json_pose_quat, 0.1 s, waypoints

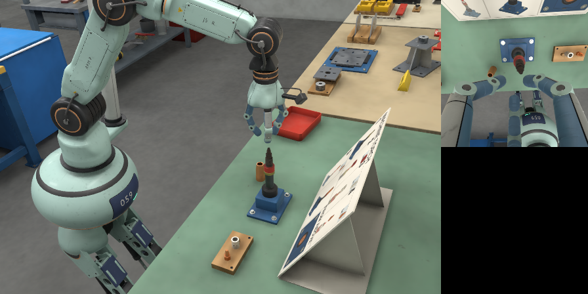R 521 65 239, -1 0 -100, -61 -79 1, 31, tips 0 -23 147, 20 12 147, -20 12 146. Base. Camera 802 -795 803, -36 75 -55, 92 38 -9
{"arm": {"position": [0.521, 0.065, 0.239], "rotation": [0.002, 0.947, -0.322, -0.003], "gripper": 0.031, "thumb": [0.000, -0.023, 0.147], "index": [0.020, 0.012, 0.147], "middle": [-0.020, 0.012, 0.146]}, "base": [0.000, 0.000, 0.000]}

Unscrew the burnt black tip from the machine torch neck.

{"arm": {"position": [0.525, 0.056, 0.234], "rotation": [0.005, 0.917, -0.400, -0.002], "index": [0.021, 0.012, 0.146]}}
